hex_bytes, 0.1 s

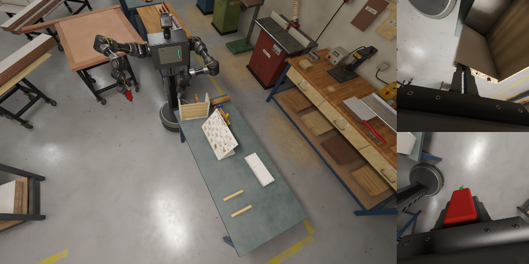R -537 1069 912, 0 100 0, -48 0 -88, 42. L -152 1297 1097, -31 94 -16, 45 -1 -89, 6. Base. Camera 1575, 3 88 48, 100 -4 0

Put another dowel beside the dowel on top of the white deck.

800800800800800800B4E800800800800800800FFF800800800
